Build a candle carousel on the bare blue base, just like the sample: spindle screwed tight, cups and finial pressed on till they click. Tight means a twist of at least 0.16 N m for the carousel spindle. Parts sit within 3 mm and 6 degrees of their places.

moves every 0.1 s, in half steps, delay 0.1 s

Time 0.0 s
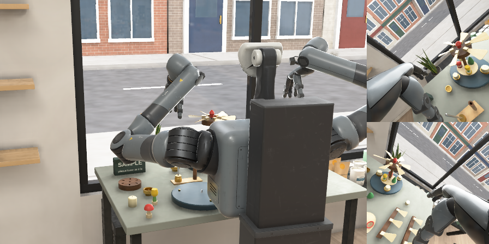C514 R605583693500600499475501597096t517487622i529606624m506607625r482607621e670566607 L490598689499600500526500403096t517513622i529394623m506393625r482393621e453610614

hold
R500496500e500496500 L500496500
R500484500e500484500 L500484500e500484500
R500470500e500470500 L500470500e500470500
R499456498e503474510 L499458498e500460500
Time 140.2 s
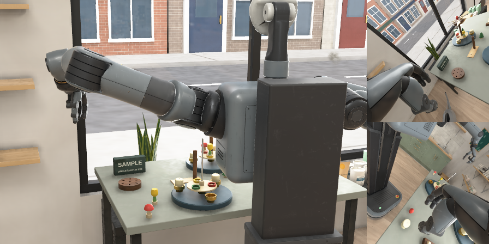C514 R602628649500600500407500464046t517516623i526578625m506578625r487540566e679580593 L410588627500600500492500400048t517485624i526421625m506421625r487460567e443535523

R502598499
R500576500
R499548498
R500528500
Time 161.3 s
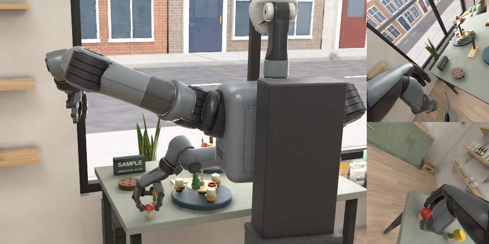C514 R472657598500600500400500506029t517522623i525568625m506568625r487540567e583607622 L410588627500600500492500400048t517485624i526421625m506421625r487460567e443535523

Ri500495500m500495500
Rt500499500i500499500m500499500
Rt500504499i500498499m500498499r500500499
Rt501509498i500497498m500497498r500500497
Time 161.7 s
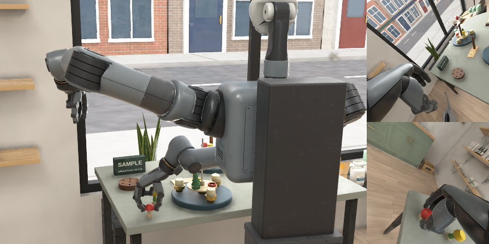C514 R472657598500600500400500506027t517522623i525566625m506566625r487540567e583607622 L410588627500600500492500400048t517485624i526421625m506421625r487460567e443535523

Rt501512498i500496499m500496498
Rt501510498i500496499r500500497
Ri500495499m500495498r500500497
Rr500500497
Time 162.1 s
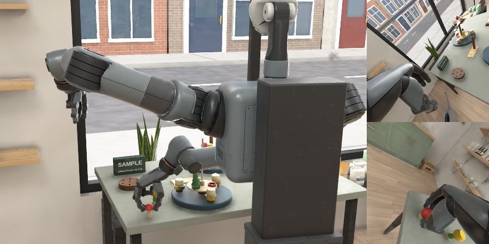C514 R472657598500600500400500506025t517525623i525566624m506566624r487540563e583607622 L410588627500600500492500400048t517485624i526421625m506421625r487460567e443535523

R500498500r500500497
R500484500
R503468498m500495499r500501497
R518450494500508500500
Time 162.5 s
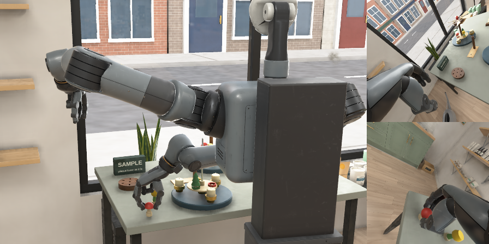C514 R472654598500600500400500506024t517525623i525566624m506566624r487541559e583606623 L410588627500600500492500400048t517485624i526421625m506421625r487460567e443535523

R535438490500516500500
R565436493500526500500r500501498
R589438497500536500500
R603446512502544499500e564512514
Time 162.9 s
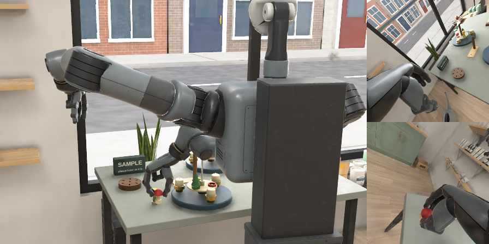C514 R484640597499600500403499524024t517525623i525565624m506565625r487542557e592607625 L410588626500600500492500400048t517485624i526421625m506421625r487460567e443535523

R609456527500550497500e567510512
R607464541500554497500
R605468551500556497500
R601472559500556497500
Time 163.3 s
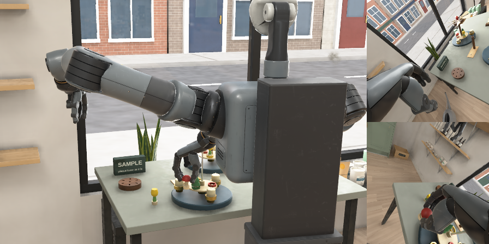C514 R507631605499600500419499559024t517525623i525565624m506565625r486542556e607610626 L410588627500600500492500400048t517485624i526421625m506421625r487460567e443535523

R595476568499556498500
R588482579499554498500e559502495
R580486587500552497500
R561492589500544497500
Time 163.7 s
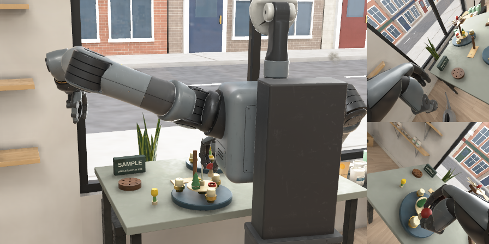C514 R526627621499600500449500586024t517525623i525565624m506565625r486542556e620612625 L410588627500600500492500400048t517485624i526421625m506421625r487460567e443535523

R539498584500536497500
R512508569500526497500
R489520551502520499500
R472532529502516499500
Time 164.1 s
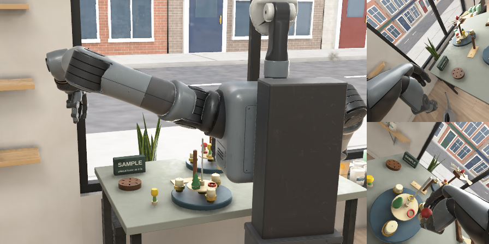C514 R529628637500600500468500595024t517525623i525565624m506565625r486542556e622612624 L410588627500600500492500400048t517485624i526421625m506421625r487460567e443535523

R466540511500512500500
R474534502e482502499
R489524499
R497514500
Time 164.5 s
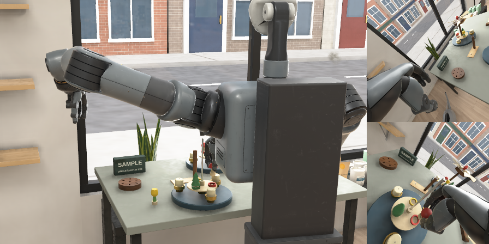C514 R524636638500600500473500596024t517525623i525565624m506565625r486542556e618613624 L410588627500600500492500400048t517485624i526421625m506421625r487460567e443535523

R503508500
hold
hold
hold
hold
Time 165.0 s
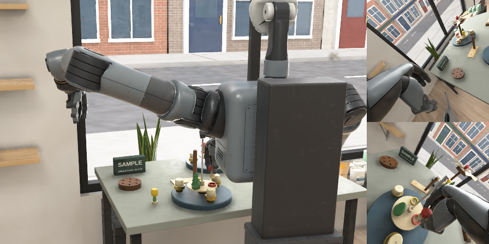C514 R524637638500600500473500596024t517525623i525565624m506565625r486542556e618613624 L410588627500600500492500400048t517485624i526421625m506421625r487460567e443535523

R500500500
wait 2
R499514498500500497500
R497526500t500509498m500495498r500501500
R497526500500498497500
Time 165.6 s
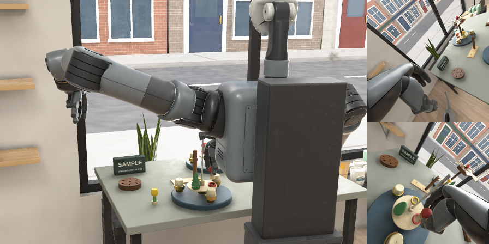C514 R524639638501600500473500596024t517525623i525565624m506565625r486542556e618613623 L410588627500600500492500400048t517485624i526421625m506421625r487460567e443535523

R500518500
R502516499
R502516499
R500514500
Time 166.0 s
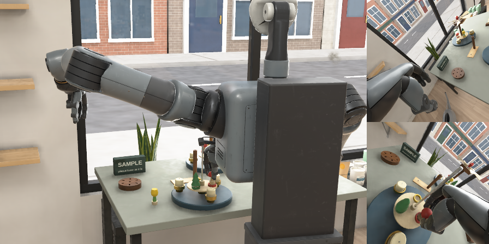C514 R524643638502600500473501596024t517525623i525565624m506565625r486543556e618614623 L410588627500600500492500400048t517485624i526421625m506421625r487460567e443535523

R500510500
hold
hold
Rt500507499i500497500m500496499
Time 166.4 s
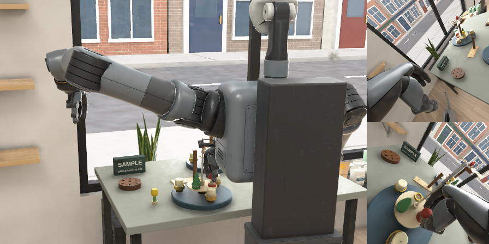C514 R524645638502600500473500596024t517524623i525565624m506565624r486543556e619614622 L410588626500600500492500400048t517485624i526421625m506421625r487460567e443535523

R500500500t500502500i500499500m500499500
Rt500499500i500501500m500501500
Rt500499500i500501500m500501500
Rt500498500i500502500m500502500
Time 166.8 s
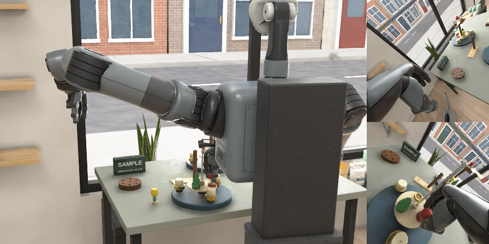C514 R524644638502600500473501596027t516523623i525566625m506567625r486543556e619614622 L410588627500600500492500400048t517485624i526421625m506421625r487460567e443535523

Rt500498500i500503500m500503500
Rt500495500i501507500m500507500r500499502
Rt500496500r500499505
Rt500499500r500499505
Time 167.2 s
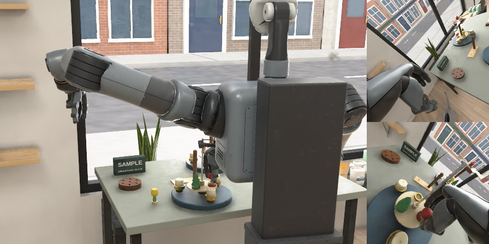C514 R524645638502600500472501596037t516519623i526572625m506573625r487542558e619614622 L410588627500600500492500400048t517485624i526421625m506421625r487460567e443535523

R500494500t501499500i500503500m500503500r500499505
R500480500r500499505
R501464502r500499504
R504448505498498501500i500501500r500499503e497484515
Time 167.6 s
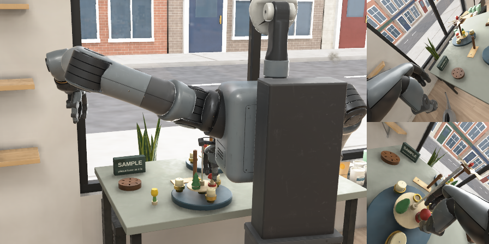C514 R524640638502600500472500596041t517518623i526575625m506575625r487541565e618614623 L410588627500600500492500400048t517485624i526421625m506421625r487460567e443535523

R508436517498494501500
R512432541500488503500
R509436561498486504500
R494450565498484507500
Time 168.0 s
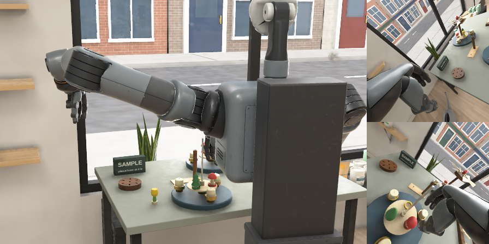C514 R525627646500600499465501594041t517518623i526576625m506576625r487540566e620608627 L410588626500600500492500400048t517485624i526421625m506421625r487460567e443535523

R475468559498482507500
R451486545499480506500
R428502528498478507500e462482516
R408518505496472508500
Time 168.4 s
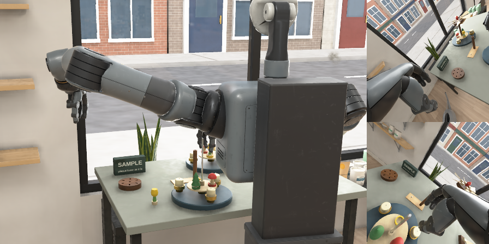C514 R515623656496600496452501588041t517518623i526576625m506576625r487540566e616604631 L410588627500600500492500400048t517485624i526421625m506421625r487460567e443535523

R397528484497468510500
R395534465496468511500
R401536450495470509500
R407540435496472508500
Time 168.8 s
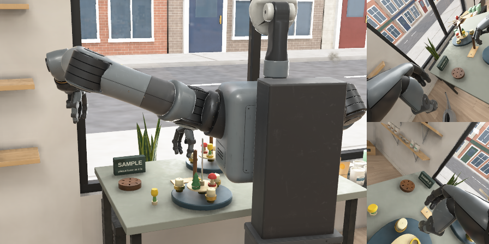C514 R493629650491599491433501574041t517518623i526576625m506576625r487540566e602604630 L410588627500600500492500400048t517485624i526421625m506421625r487460567e443535522

R416540426496476508500
R426540420495482506500
R441540419498488504500e457512477
R461538429500494503500e470512480
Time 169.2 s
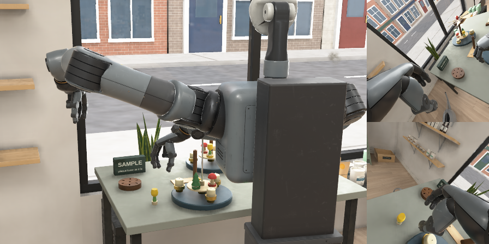C514 R477638633490599487423500564041t517518623i526576625m506576625r487540566e591607626 L410588627500600500492500400048t517485624i526421625m506421625r487460567e443535523

R477534447
R490530470
R496522485
R499512496 L501500502
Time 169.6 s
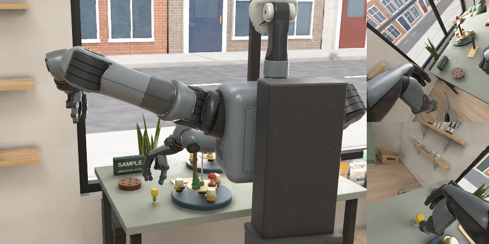C514 R474644626489598487422500563041t517518623i526576625m506576625r487540566e589609623 L410588626500600500492500400048t517485624i526421625m506421625r487460567e443535523

R500506500
hold
R502500499
hold
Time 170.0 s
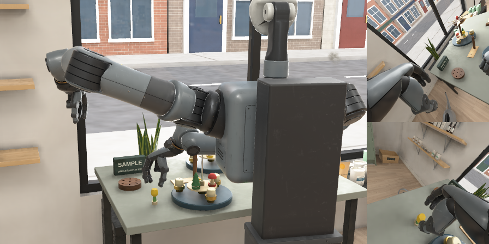C514 R474645625489598487422500563041t517518623i526576625m506576625r487540566e589609622 L410588627500600500492500400048t517485624i526421625m506421625r487460567e443535523

R500500500
hold
hold
R499518498t500501500i500499500m500498500
R500536497t500505500i500495500m500494500
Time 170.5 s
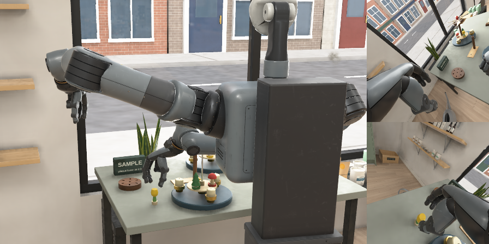C514 R474646625489598487422500563041t517518623i526576625m506575625r487540566e589610622 L410588627500600500492500400048t517485624i526421625m506421625r487460567e443535523

R500538497
R499528498i500495500m500494500
R500520500t500503500i500495500m500494500
R500512500t500503500i500495500m500494500
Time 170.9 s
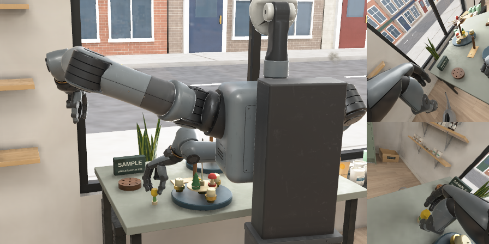C514 R474653625489598486422500563029t517523623i526569625m506568625r487540566e589612620 L410588627500600500492500400048t517485624i526421625m506421625r487460567e443535523

Rt500503500i499495500m500494500
Rt500504500i499495500m500494500
Rt500504500i499495500m500494500
Rt499499500i499494500m500499499
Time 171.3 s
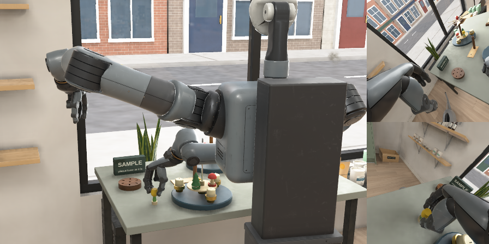C514 R474654625489598487422500563020t517526624i525563625m506561625r487540566e589612620 L410588627500600500492500400048t517485624i526421625m506421625r487460567e443535523

Rt499501500i500498500m500498499
Rt500506499i500498499m500497498
Rt501511498i500498499m500495499r500500497
Ri500497499
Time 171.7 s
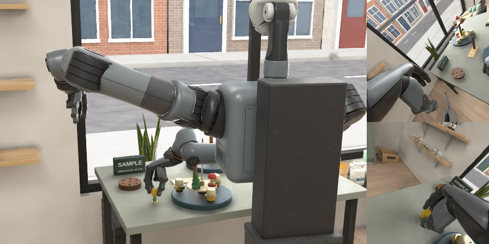C514 R474654625489598486422500563019t517526624i525562625m506560625r487540566e589612620 L410588627500600500492500400048t517485624i526421625m506421625r487460567e443535523

Rt501510498i500496499m500495499r500500497
Rm500494498r500500497
R500498500r500500497
R502486499
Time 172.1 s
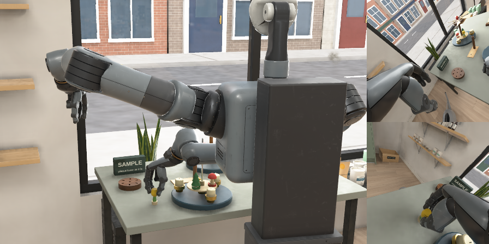C514 R474654625489598487422500563018t517526624i525562625m506560625r487540561e589612620 L410588627500600500492500400048t517485624i526421625m506421625r487460567e443535523

R503468500500498500500t501510498i500495499r500500497
R512450509500490500500
R524436522500480500500t501511497r500501497e525468536
R543430543500466500500t501512497i500495498 L502498499
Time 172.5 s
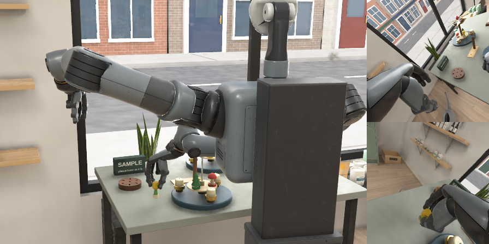C514 R476644627490598486418500557018t517526624i525562625m506560625r487541558e592608625 L410588627500600500492500400048t517485624i526421625m506421625r487460567e443535523

R561432559500454500500t501513497m500493497r500501499
R575440568500448500500i500494498r500501499 L501500502
R584450567500444500500r500501499
R591466553500446500500r500501499
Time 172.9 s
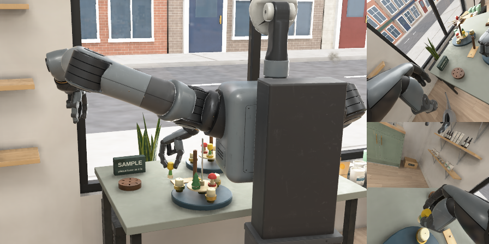C514 R492631641496599484403500524017t517527624i525562625m506560625r487542557e606598634 L410588627500600500492500400048t517485624i526421625m506421625r487460567e443535523

R593480539500454500500
R584498524499466498500 L500498497
R565514513499476498500
R539520505499486498500
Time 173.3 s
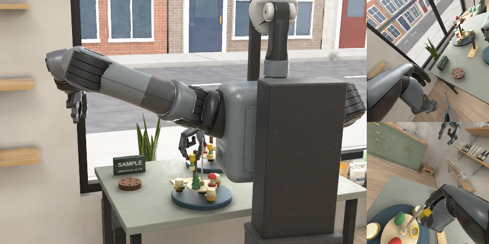C514 R509630647500599483400500497017t517527624i525561625m506560625r486543556e619595636 L410588626500600500492500400048t517485624i526421625m506421625r487460567e443535522

R517520502
R506514501
R503508500
hold
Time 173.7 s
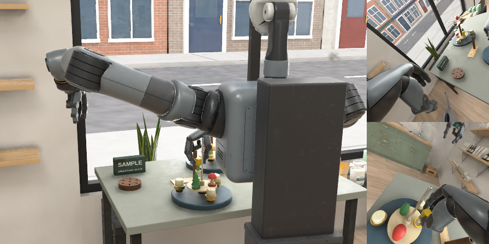C514 R512633647501599483400500495017t517527624i525561625m506560625r486543556e621596635 L410588626500600500492500400048t517485624i526421625m506421625r487460567e443535522

R500502500
hold
hold
L501500502
L501500502
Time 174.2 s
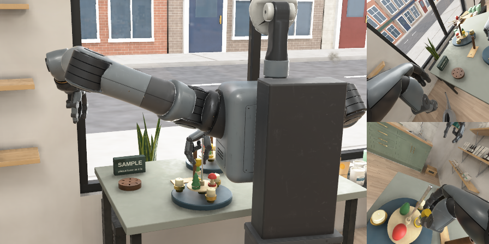C514 R511633647501598483400500495017t517527624i525561625m506560625r486543556e621596635 L410588627500600500492500400048t517485624i526421625m506421625r487460567e443535523

R503500500
hold
R500502500
R498512501
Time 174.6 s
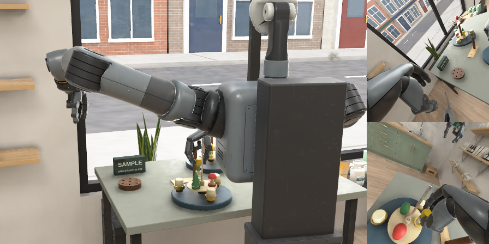C514 R512634647501598483400500495017t517527624i525561625m506560625r486543556e621596635 L410588627500600500492500400048t517485624i526421625m506421625r487460567e443535523

R497524502500498497500
R498526501
R498520501 L499500498
R500516500
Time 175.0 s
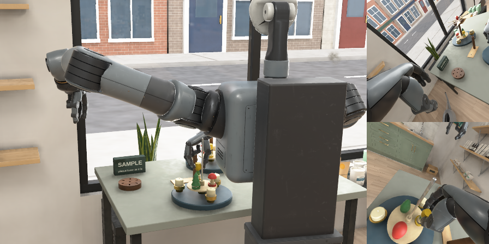C514 R511639647502598483400501494017t517527624i525561625m506560625r486543556e620597634 L410588627500600500492500400048t517485624i526421625m506421625r487460567e443535523

R502514499
R500512500
R500510500
R500506500
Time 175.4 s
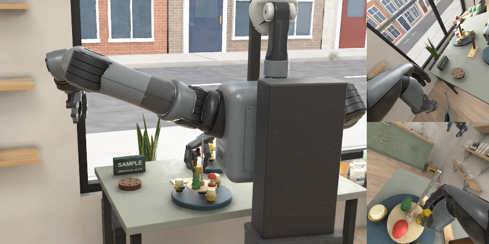C514 R511641647502599483400501494017t517527624i525561625m506560625r486543556e620599634 L410588626500600500492500400048t517485624i526421625m506421625r487460567e443535523

hold
hold
Rt501510498i500496499m500495498
R500500500t500503499i500499499m500498499
Rt500499500i500501500m500501500
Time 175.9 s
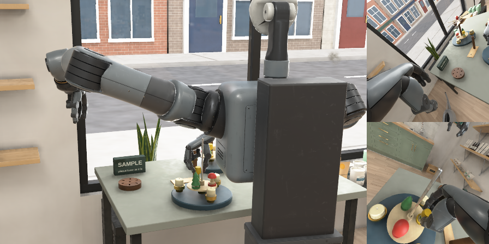C514 R511641647502599483400501494018t517526624i525562625m506560625r486543556e620599634 L410588626500600500492500400048t517485624i526421625m506421625r487460567e443535523

Rt500499500i500501500m500501500
Rt500498500i500502500m500502500
Rt500498500i500503500m500502500
Rt500495500i501507500m500507500r500499502
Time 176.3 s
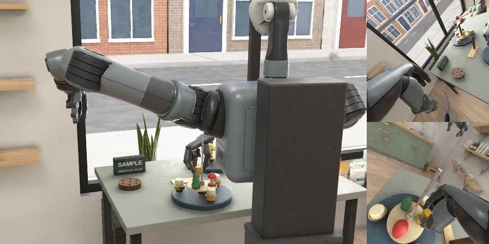C514 R511641647502599483400501494023t517524624i525564625m506562625r486543556e620599634 L410588626500600500492500400048t517485624i526421625m506421625r487460567e443535523

Ri501507500m500510499r500499505
Rt500498500m500508499r500498507
Rt500501500m500504500r500498506
R502492499t500502500m500500501r500499505
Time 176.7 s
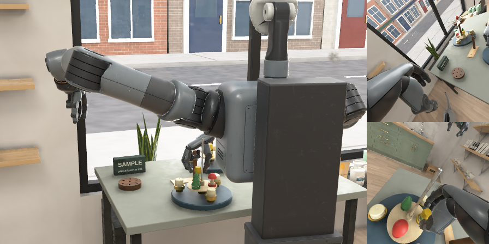C514 R511641647502599483400501494034t517521624i526571625m506572624r487540563e620599634 L410588627500600500492500400048t517485624i526421625m506421625r487460567e443535523

R502478499m500499500
R501462502r500500502
R501448504503500500500
R499444518503498500500r500500501
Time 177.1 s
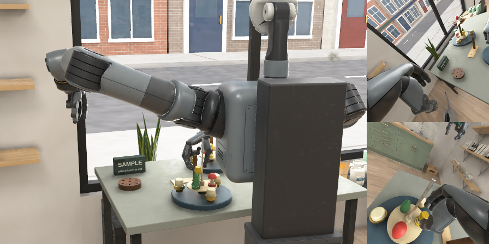C514 R511634648502599484400501494032t517522624i526571625m506570625r487540566e620596635 L410588627500600500492500400048t517485624i526421625m506421625r487460567e443535523

R499450538506496501500
R498460562508494501500
R497470585511492501500
R497480598512492503500
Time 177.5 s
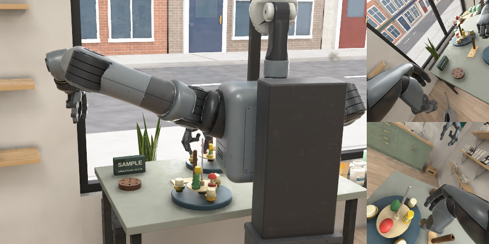C514 R511625661502599490400501490032t517522624i526571625m506570625r487540567e616590638 L410588626500600500492500400048t517485624i526421625m506421625r487460567e443535523

R496490599512492503500
R497504588512494503500
R497518565510496503500
R499524541507496502500
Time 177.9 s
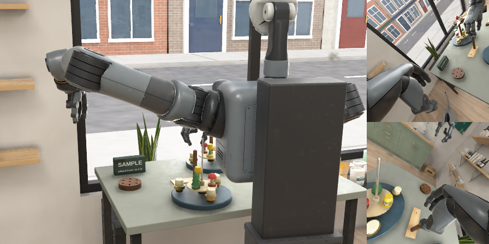C514 R510626680500600498401500485032t517522624i526571625m506570625r487540567e608586640 L410588627500600500492500400048t517485624i526421625m506421625r487460567e443535523

R500522520
R500516507503500500500
R500510503
R500506500
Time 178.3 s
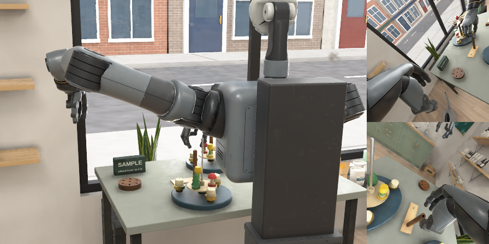C514 R510629683500600500401500484032t517522624i526571625m506570625r487540567e606586639 L410588626500600500492500400048t517485624i526421625m506421625r487460567e443535523

hold
hold
hold
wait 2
R501518502t500505500i500495500m500495500e500502500
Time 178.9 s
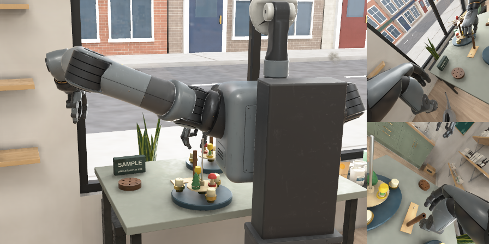C514 R510629683500600500401500484032t517522624i526571625m506570625r487540567e606587639 L410588627500600500492500400048t517485624i526421625m506421625r487460567e443535523

R501536502e499506498
R501538502t500505500i500495500m500495500
R500528500t500504500i500495500m500495500
R500520500t500504500i500495500m500495500
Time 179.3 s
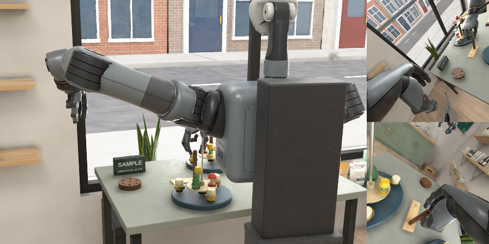C514 R510637683500600500401500484020t517528624i525565625m506564625r487540567e606588639 L410588627500600500492500400048t517485624i526421625m506421625r487460567e443535523

R500512500t500504500i500495500m500495500
Rt500505500i500495500m500495500
Rt500505500i500495500m500495500
Rt500505500i500495500m500495500
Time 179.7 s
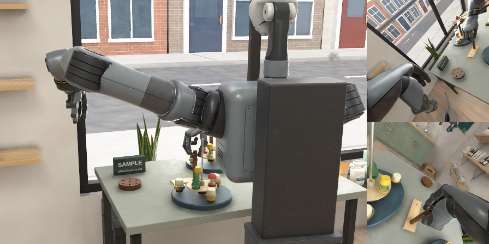C514 R510638683500600500401500484010t517533624i525559625m506558625r487540567e605589638 L410588627500600500492500400048t517485624i526421625m506421625r487460567e443535523

Rt500501500i500499500m500499500
Rt500506498i500498499m500498499r500500499
Rt501511496i500496498m500497497r500500497
Rt501513496i500494498m500495497
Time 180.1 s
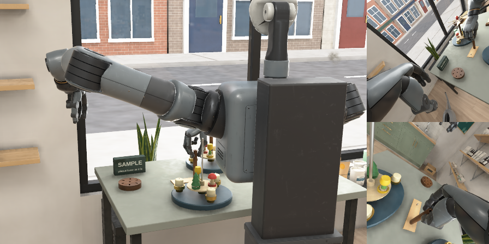C514 R510638683500600500401500484007t517534624i525559625m506557625r487540565e606589638 L410588626500600500492500400048t517485624i526421625m506421625r487460567e443535523

Rr500500497
Ri499493498m500494498r500500497
Rr500500497
R500498500r500500497
